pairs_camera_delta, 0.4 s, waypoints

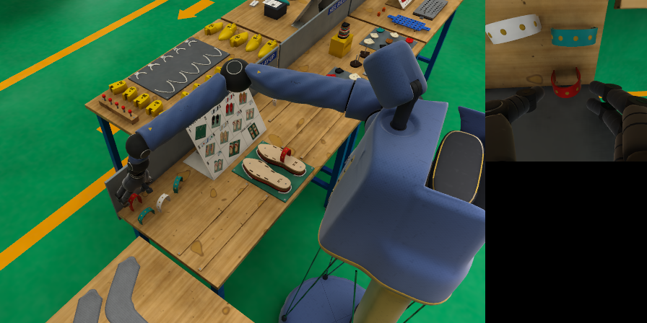R -451 137 1745, -27 51 81, -67 51 -54, 69, tips 0 -46 177, 15 45 178, -15 45 178. Base. Camera 1484, 0 -67 -74

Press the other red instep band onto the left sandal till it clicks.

position x=-2 y=+6 z=+10 grip=+1 thumb thumb_x=+0 thumb_y=+0 thumb_z=+0 middle middle_x=+0 middle_y=+0 middle_z=+0 | base forward=+0 left=+0 turn_left=+0.0
